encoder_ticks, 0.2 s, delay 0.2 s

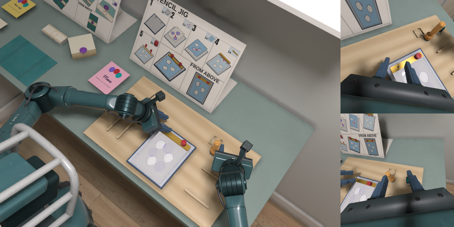R joints 72 79 -58 117 -105 57 25, 521 -319 157, 74 23 -64, 29 -96 -1, 52. L joints 79 17 -75 94 -119 68 30, 535 -72 77, 44 -45 -78, -72 -69 0, 42. Torso joints 255. Base. Camera 7 -358 1151, 46 24 -86, 52 -86 4
2865,2945,1384,3381,849,2692,2328,52,2951,2239,1192,3117,698,2824,2393,42,255,0,0,2048

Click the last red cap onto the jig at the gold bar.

2867,2944,1385,3381,850,2694,2328,52,2937,2400,1212,3198,709,2830,2409,42,254,0,0,2048
